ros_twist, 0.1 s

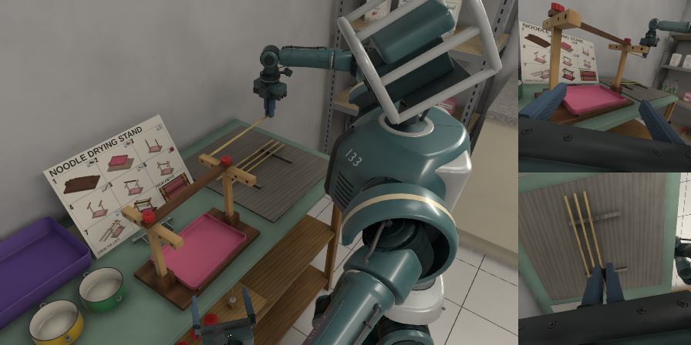R 368 -554 242, 0 1 -100, -89 45 0, 7. L 387 146 123, 38 -92 12, -92 -39 -3, 110. Base. Camera 194 700 932, 13 -79 -60, -99 -16 -1

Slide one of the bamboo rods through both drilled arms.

right_twist: {linear: {x: 0.050, y: 0.099, z: 0.000}, angular: {x: 0.00, y: 0.00, z: 0.00}}
right_gripper: {position: 0.000}
left_twist: {linear: {x: 0.000, y: 0.000, z: 0.000}, angular: {x: 0.00, y: 0.00, z: 0.00}}
left_gripper: {position: 0.110}
cmd_vel: {linear: {x: 0.000, y: 0.000}, angular: {z: 0.00}}
